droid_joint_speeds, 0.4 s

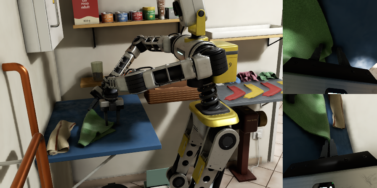R joints 89 60 -128 95 55 7 -34, 536 -241 43, 64 55 -54, 67 -3 75, 3. L joints 78 -7 -100 66 80 -77 -8, 434 -98 16, 4 0 -100, -99 -11 -4, 46. Torso joints 441. Base. Camera 483 1213 588, -14 -94 -31, -98 17 -5

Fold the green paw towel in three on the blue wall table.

[0.00, 0.00, -0.01, 0.00, 0.00, 0.00, 0.00, 0.96, -0.01, -0.02, -0.01, -0.05, -0.02, 0.02, -0.02, 0.70, -0.001, 0.000, 0.000, 0.000]
